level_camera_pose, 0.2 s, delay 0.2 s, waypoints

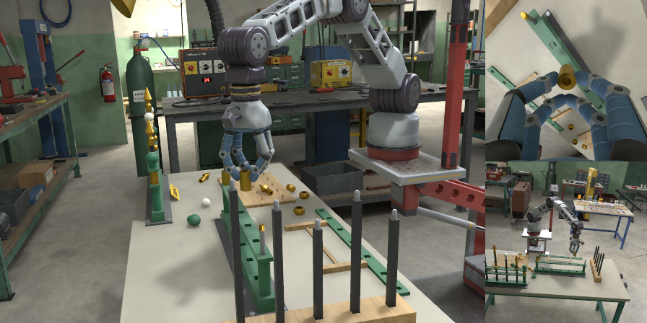R 1 259 866, 0 100 0, -91 0 41, 17, tips 18 -15 147, 18 18 146, -18 4 146, -18 -7 146. Base. Camera 505, -1 26 96, 100 5 0
R500565466500600500409500541017t500500500i500500500m500500500r500500500 B500500500

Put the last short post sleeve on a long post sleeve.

R503565451500600500407500536002t500516493i500476490m500477487r500521488
